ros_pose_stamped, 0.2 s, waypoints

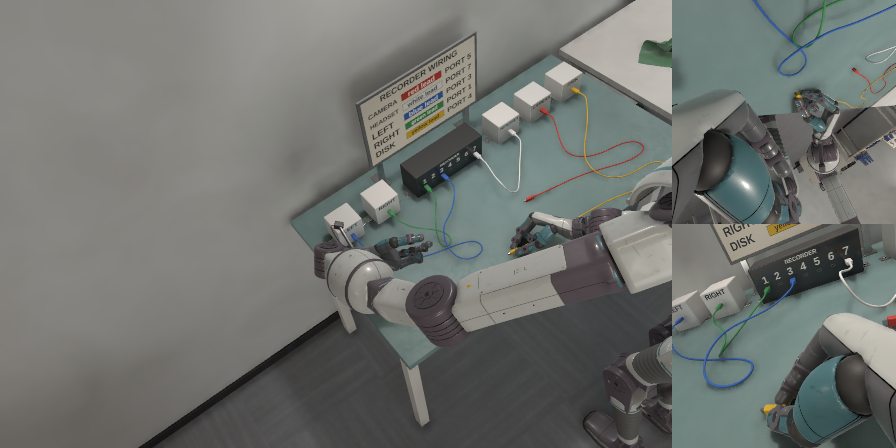R 451 152 15, 17 77 -61, 98 -22 0, 0, tips 25 47 153, 25 71 155, 9 54 83. L 537 425 216, -49 -77 41, 18 37 91, 11, tips 21 -36 153, 23 -80 155, 9 -54 93. Base. Camera -248 924 1560, 58 -21 -79, -55 -81 -19
right_pose: {position: {x: 0.4514, y: 0.1518, z: 0.0150}, orientation: {x: -0.700, y: -0.562, z: -0.343, w: 0.276}}
right_gripper: {position: 0.0000}
right_thumb: {thumb_x: 0.0251, thumb_y: 0.0471, thumb_z: 0.1532}
right_index: {index_x: 0.0246, index_y: 0.0707, index_z: 0.1550}
right_middle: {middle_x: 0.0088, middle_y: 0.0536, middle_z: 0.0833}
left_pose: {position: {x: 0.5369, y: 0.4249, z: 0.2156}, orientation: {x: 0.517, y: -0.164, z: -0.217, w: 0.812}}
left_gripper: {position: 0.0111}
left_thumb: {thumb_x: 0.0210, thumb_y: -0.0356, thumb_z: 0.1535}
left_index: {index_x: 0.0233, index_y: -0.0800, index_z: 0.1551}
left_middle: {middle_x: 0.0088, middle_y: -0.0541, middle_z: 0.0927}
base: {forward: 0.0000, left: 0.0000, turn_left: 0.000}

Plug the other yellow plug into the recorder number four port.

right_pose: {position: {x: 0.4501, y: 0.1526, z: 0.0134}, orientation: {x: -0.702, y: -0.562, z: -0.338, w: 0.275}}
right_thumb: {thumb_x: 0.0230, thumb_y: 0.0602, thumb_z: 0.1490}
right_index: {index_x: 0.0267, index_y: 0.0561, index_z: 0.1500}
right_middle: {middle_x: 0.0088, middle_y: 0.0536, middle_z: 0.0803}
left_pose: {position: {x: 0.5372, y: 0.4252, z: 0.2152}, orientation: {x: 0.517, y: -0.163, z: -0.217, w: 0.812}}
left_gripper: {position: 0.0108}
left_thumb: {thumb_x: 0.0213, thumb_y: -0.0361, thumb_z: 0.1534}
left_middle: {middle_x: 0.0088, middle_y: -0.0540, middle_z: 0.0924}
base: {forward: 0.0000, left: 0.0001, turn_left: 0.000}
